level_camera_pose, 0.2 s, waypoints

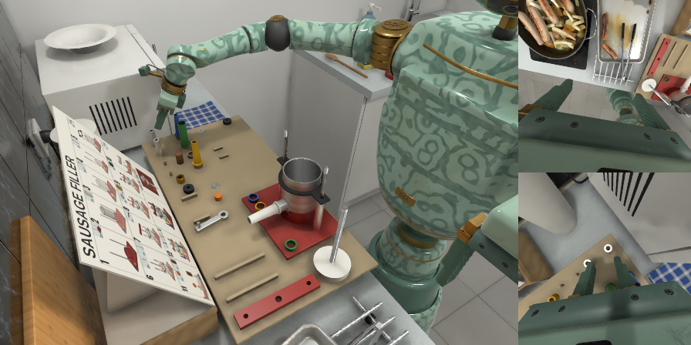R -307 569 865, -46 89 -1, -8 -3 100, 34. L 225 318 138, 0 100 0, -48 0 87, 110. Base. Camera 730, -1 67 74, 100 1 0
R423642466454589499492497600034 L556579284500600500452500587110 B500500500

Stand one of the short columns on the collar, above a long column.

R419646468450587501501500600034
